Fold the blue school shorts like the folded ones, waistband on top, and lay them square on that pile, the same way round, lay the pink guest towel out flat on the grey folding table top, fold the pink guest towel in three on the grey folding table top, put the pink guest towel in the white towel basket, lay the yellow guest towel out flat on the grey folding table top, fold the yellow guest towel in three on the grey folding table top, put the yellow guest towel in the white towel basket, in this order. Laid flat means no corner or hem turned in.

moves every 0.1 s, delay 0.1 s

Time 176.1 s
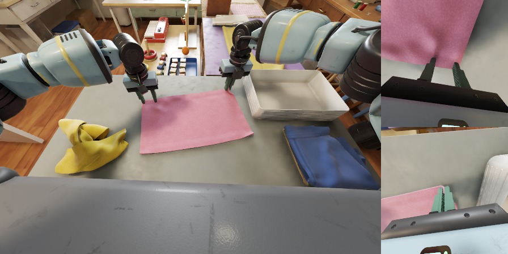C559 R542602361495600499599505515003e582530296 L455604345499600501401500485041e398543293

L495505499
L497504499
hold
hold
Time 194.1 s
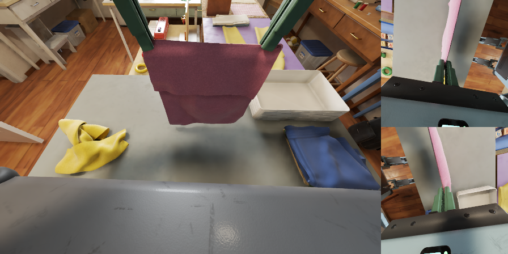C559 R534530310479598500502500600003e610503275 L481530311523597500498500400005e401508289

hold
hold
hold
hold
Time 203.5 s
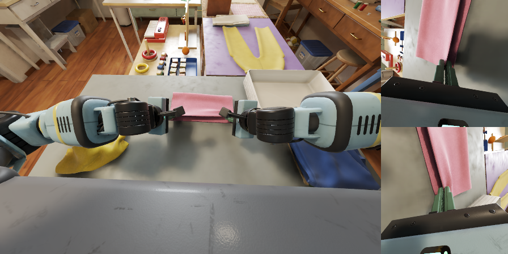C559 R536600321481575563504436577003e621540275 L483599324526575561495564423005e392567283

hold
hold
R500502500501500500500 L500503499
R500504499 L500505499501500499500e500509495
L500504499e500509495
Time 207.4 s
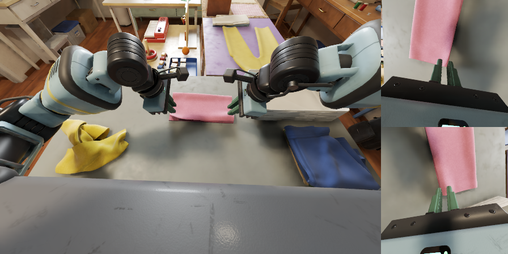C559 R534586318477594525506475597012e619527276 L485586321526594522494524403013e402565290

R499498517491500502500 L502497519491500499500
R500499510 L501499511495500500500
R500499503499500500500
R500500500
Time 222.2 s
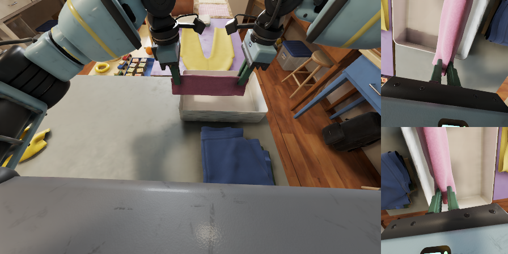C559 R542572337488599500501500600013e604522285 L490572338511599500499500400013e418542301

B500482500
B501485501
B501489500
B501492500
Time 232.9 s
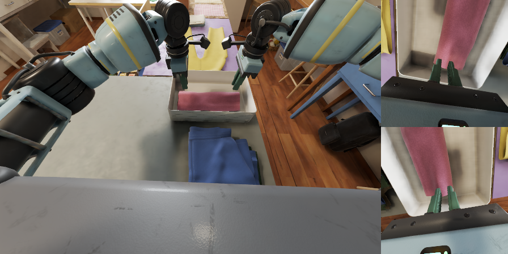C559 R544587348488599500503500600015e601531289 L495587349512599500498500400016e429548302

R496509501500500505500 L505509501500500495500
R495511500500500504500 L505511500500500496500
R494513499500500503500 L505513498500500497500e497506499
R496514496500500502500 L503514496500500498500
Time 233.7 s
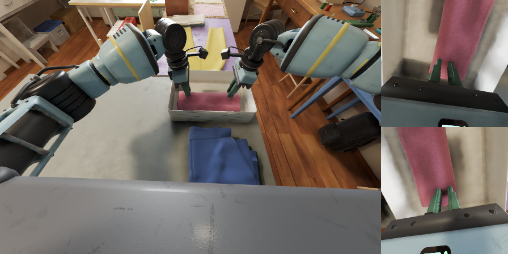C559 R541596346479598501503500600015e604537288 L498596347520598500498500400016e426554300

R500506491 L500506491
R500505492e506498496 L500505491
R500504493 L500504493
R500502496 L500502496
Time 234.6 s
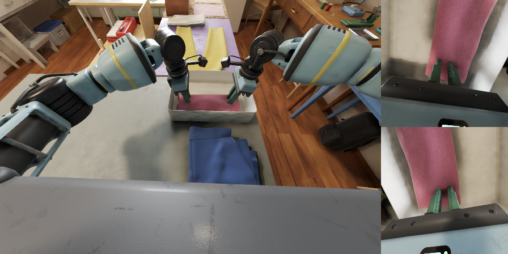C559 R541599341479598501503500600016e607537286 L498599342521598500498500400016e423557299

R502488498500500498500 L498488498499500502500
R502489496500500498500 L498489497500500502500
R502492493500500497500 L496493494501501503500
R503497491501500497500 L495497492502501503500
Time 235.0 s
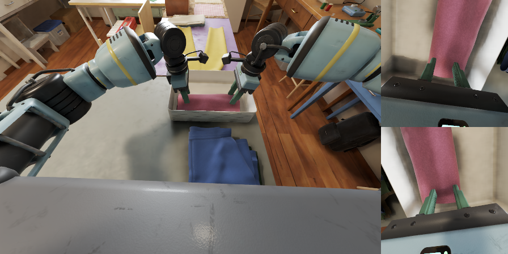C559 R541595340481598501503499600040e607535286 L497594341518598499498500400040e423555300

R505500487502501496500 L494500489502501503500
R505500484502502496500 L493500487502501503500
R504500485502501497500 L494500487502501503500
R504501488502501497500 L495501489502501503500
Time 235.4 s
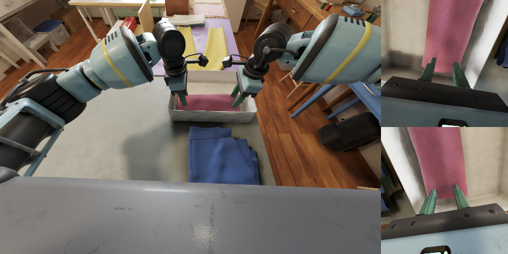C559 R543594334487599504504497600040e610533284 L494594337513599502496503400040e420554299

R503504491 L497505493501501503500e496498499
R502508494500501498500 L498508496
R501512497 L499510498500501501500
R500512498 L500512499
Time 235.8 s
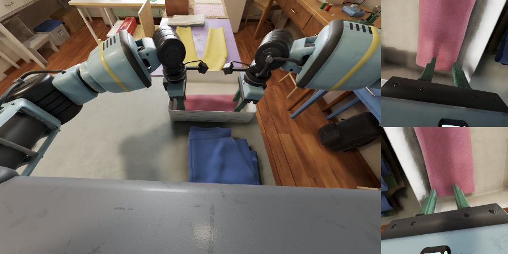C559 R545596331490599506505495600040e612533282 L493596333510599504495505400040e418555299

R500507499 L500507500
L500503499
hold
hold
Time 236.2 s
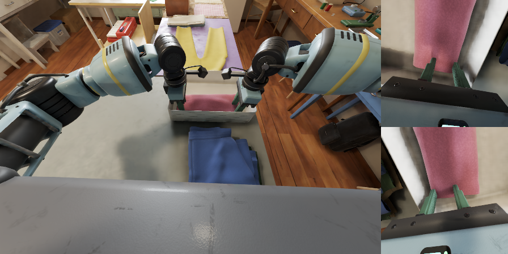C559 R545599330491599506505495600040e612534282 L493599333509599504494505400040e418556299

hold
R500502500 L500502500
R500503500
R500504500 L500503500
R499504500
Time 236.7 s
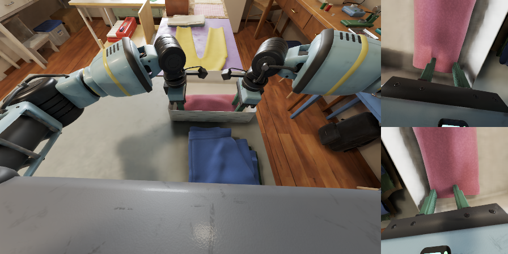C559 R545600330491599506505495600040e612535282 L493599333509599504494505400040e418556299

R499504500 L500502500
R500504500 L500502500
L500503500
L500503500
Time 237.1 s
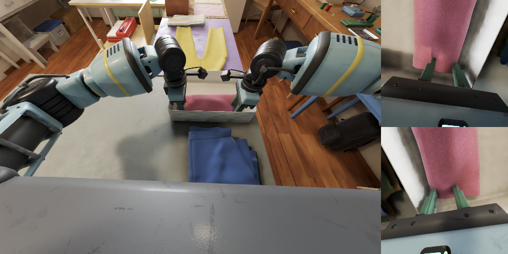C559 R544601330491599506505495600039e612535283 L493600333509599504494505400040e418557299

R500503500 L500503500
hold
R500503500 L500503500
R500503500
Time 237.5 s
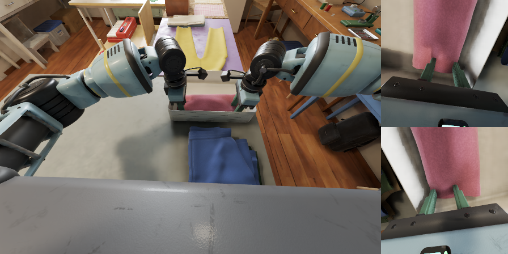C559 R544601330491599506506494600039e612535283 L493600333509599505494505400040e418557299

L500504500
R500504500
hold
R500503500
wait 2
R500503500499500499494 L500503500499500501494
R500503499
R500504499500500500494 L500504499
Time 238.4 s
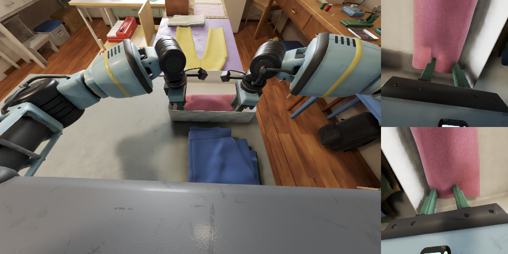C559 R544602330491599506506494600038e612535283 L493600333509599505494505400040e418557299

R500503499500500500494 L500504499499500500494
R500503499499500500500
R500504499499500500494 L500504499499500500494
hold
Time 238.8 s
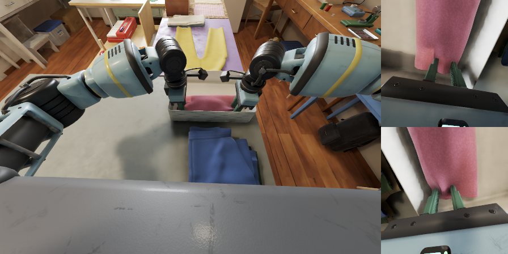C559 R544602330491599507506494600028e612535283 L493600333509599505494506400029e418557299

R501504499499500500494 L500504499499500500494
hold
R501504500499500500494 L500504500499500500494
hold
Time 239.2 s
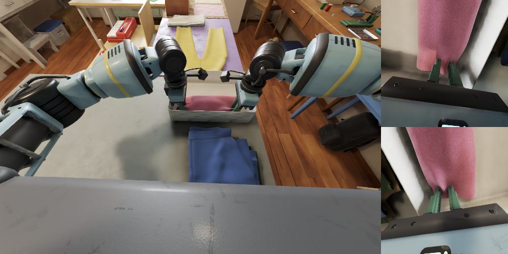C559 R544602330491599507506494600018e612536283 L493600333509599505494506400019e418557299

R501504500499500500495 L500504500499500501495
hold
R501504500499500500497 L500505501500500500497
L500504501500500500500
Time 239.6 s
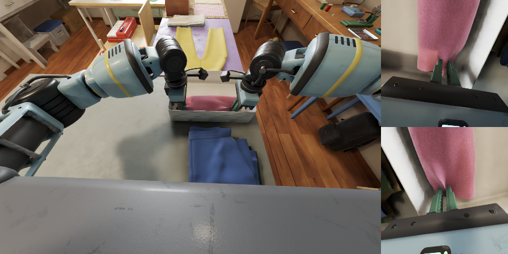C559 R544602330491599506505494600009e612536283 L493600333509600505494505400012e419557299

R501504501500500500497 L499504501499500500497
hold
hold
L499504501500500501500
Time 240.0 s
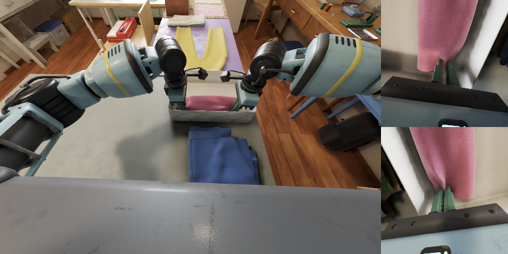C559 R544602330490599506505494600004e612536283 L493600333509599504494505400009e418557299

R501504500 L499504500500500501497
R501504500499501499504
R501504500
hold
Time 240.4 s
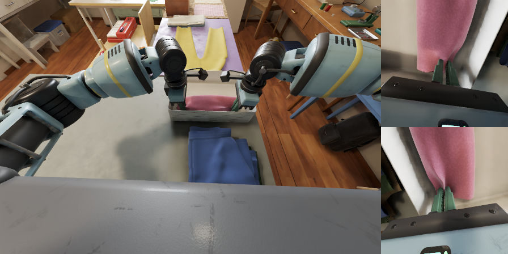C559 R544602330491599506506494600005e612536283 L493600333509599504494505400008e418557299

R501504499 L500504500
hold
R501505499 L499504499
R501504498
hold
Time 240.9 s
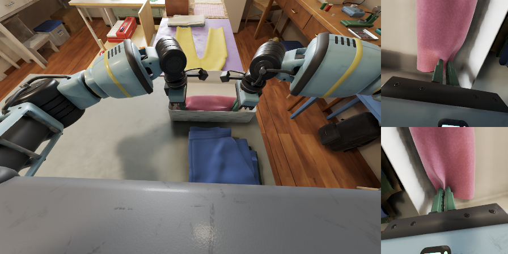C559 R544602330491599506506494600005e612535283 L493600332509600504494505400008e418557299

L500504500
R501505499499500500500
hold
R501504499
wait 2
R501498500 L499498501
R501491502 L499491502500499500500
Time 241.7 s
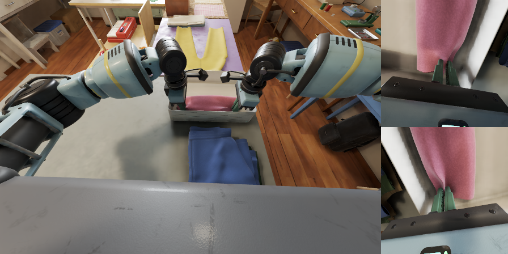C559 R544602329491599506506494600005e612536283 L493600332509600504494505400008e418557299

R501485504499500500500 L500486504500499499500
R500482505 L500482506
R500480506499499501500 L500481506500500499500
R500479508 L500480507500499499500
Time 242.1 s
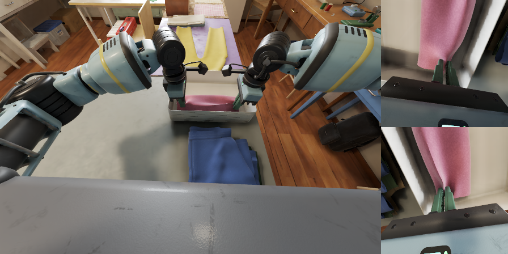C559 R544596330491599505506495600004e612533283 L493595333510599504495505400008e418555299

R501479510 L500479510
R500480512499500501500 L500479512499500499500
R500480514 L500480514
R500481515499500501500 L500481515499500499500
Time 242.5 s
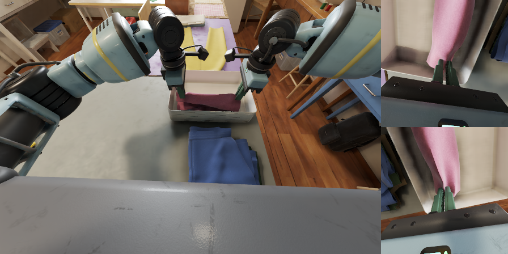C559 R544587335489599504505496600004e610530284 L493586337511599504495504400008e420550300

R501482515499499501500 L500482515
R501484515498499501500 L500484515499499499500
R501486516 L501486515499499499500
R500488516499500500500 L501487515499500499500e510486503
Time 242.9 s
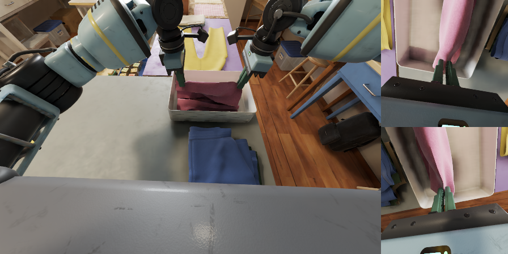C559 R545579341488599502504498600004e606527286 L493578344513599502496502400008e424546302

R500490514498500501500 L500489514499500500500
R500491512 L500491512499500500500
R501495507 L500496507
L500499503
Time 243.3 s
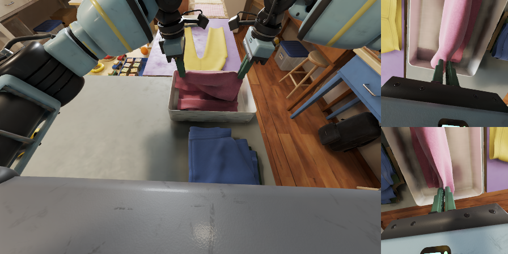C559 R545574347486599500504501600004e602526288 L493573349513599500496500400008e428541303

R500500500
hold
hold
hold
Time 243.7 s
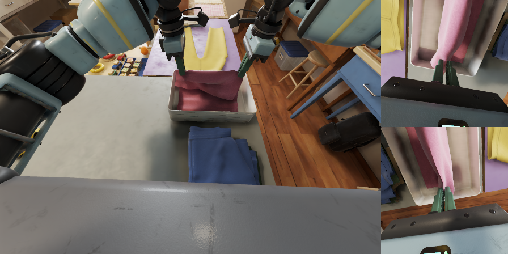C559 R545574348487599500504500600004e601526288 L493573350513599500496500400008e429540303

hold
hold
hold
hold
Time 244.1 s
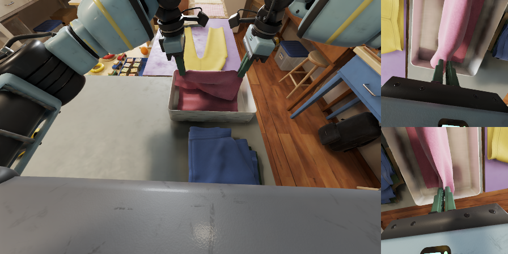C559 R545574348487599500504500600004e601526288 L493573350513599500496500400008e429540303

hold
hold
hold
hold
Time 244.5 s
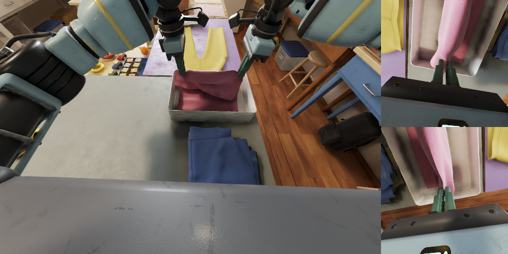C559 R545574348487599500504500600004e601526288 L493573350513599500496500400008e429540303

R500493497 L500492497499499499500
R500485494e503490496 L499484494
R499479491500500501500e505488495 L499479491500500499500
R499478490e505490495 L500478489
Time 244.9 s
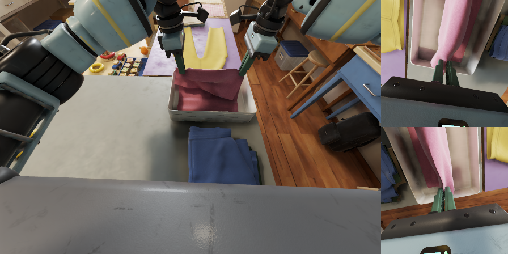C559 R545570347486599500504500600004e602524288 L493569349514599499497499400008e428539302

R500476489500500501500e506489494 L500475488500500499500
R500476487e506489494 L499476488e493486499
R500474486499500502500e506489493 L499474486500500498500e489477497
R499474485 L500474485e490474497
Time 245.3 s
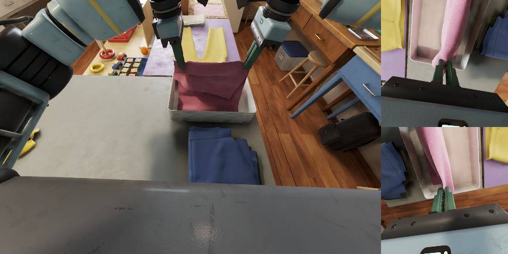C559 R545561342485599501504500600004e604519285 L493559344516599499496500400008e426534302

R500475485500500501500 L500475484499499499500e491475496
R500477485500500501500e503494497 L500476484499500499500e491476495
R499477485e506489493 L499476485500500498500e492480494
R499481485499500501500 L499480485e492484495
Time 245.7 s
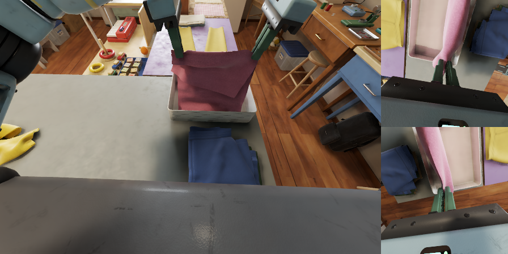C559 R544549335483598501504500600004e607515282 L493548337518598500497500400008e421523300

R500481487 L500482486e493482494
R500485489499500501500 L500486489499500499500e494487495
R500491493 L500491494
L500497498
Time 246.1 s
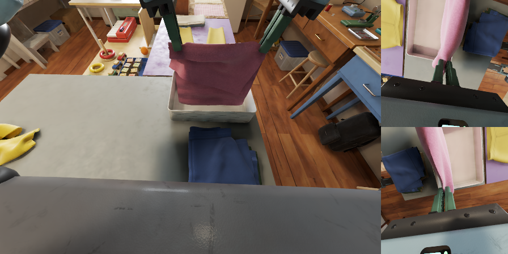C559 R544542330481598500504500600004e609511280 L493541331519598499497500400008e418516298

hold
L500500500
hold
hold
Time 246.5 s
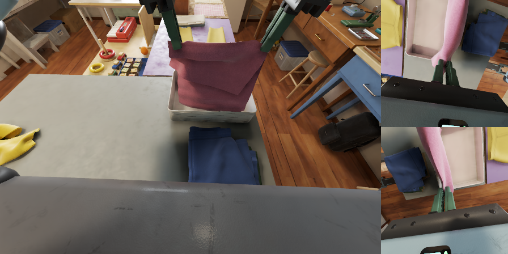C559 R544541329481598500504501600004e609511280 L493540331520598499497500400008e418516298

hold
hold
hold
hold
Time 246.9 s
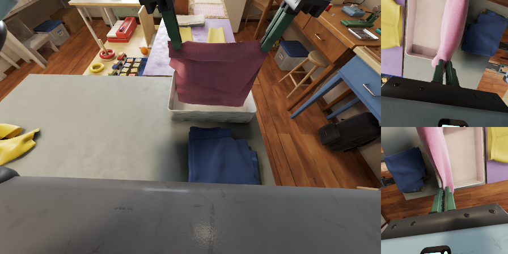C559 R544541329481598500504501600004e609511280 L492540331520598499497500400008e418516298

hold
hold
hold
hold
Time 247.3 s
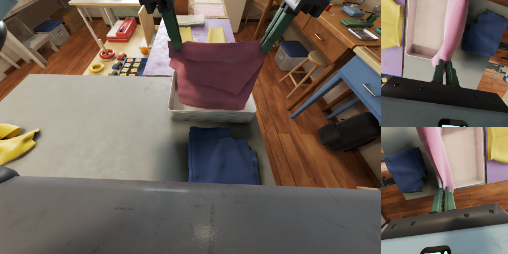C559 R544541329481598500504501600004e609511280 L492540331520598499497500400008e418516298

hold
hold
hold
hold
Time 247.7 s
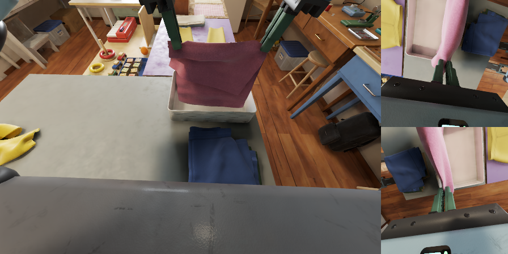C559 R544541329481598500504501600004e609511280 L492540331520598499497500400008e418516298

hold
hold
hold
hold
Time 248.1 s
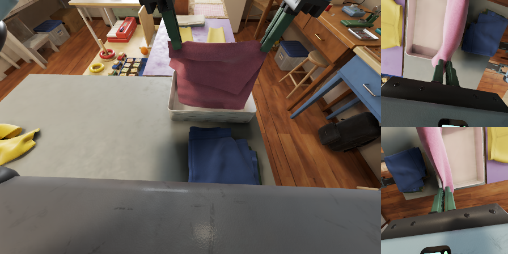C559 R544541329481598500504501600004e609511280 L492540331520598499496500400008e418516298

hold
hold
hold
hold
